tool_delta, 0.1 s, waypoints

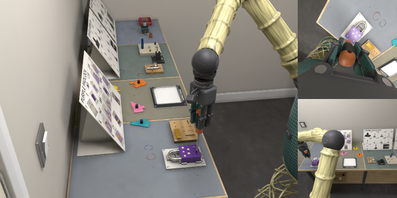R 179 727 939, 1 100 -2, -53 2 85, 31. Base. Camera 930, 0 56 83, 100 1 0

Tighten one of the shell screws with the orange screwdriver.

R500500500500498418490 B500500500
